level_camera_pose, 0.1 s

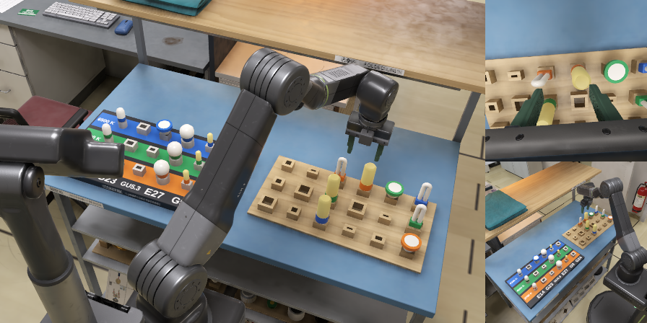R 334 977 1009, 3 99 10, 92 1 -40, 64. Base. Camera 1997, 1 71 70, 100 -1 0
R584744502503599510592501460064 B500500500

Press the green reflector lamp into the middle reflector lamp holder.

R597747497505599513591501460064
